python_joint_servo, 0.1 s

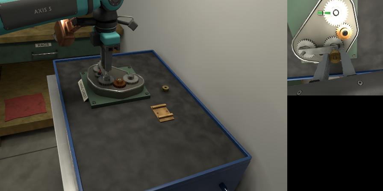R joints -9 -4 92 0 92 -164, 607 81 1076, 0 -1 -100, -13 -99 1, 24. Camera 271 -518 1467, 52 61 -60, 80 -60 8
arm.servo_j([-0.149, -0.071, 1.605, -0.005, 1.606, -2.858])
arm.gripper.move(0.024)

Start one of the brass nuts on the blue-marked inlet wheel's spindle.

arm.servo_j([-0.154, -0.069, 1.611, -0.004, 1.597, -2.868])
arm.gripper.move(0.000)
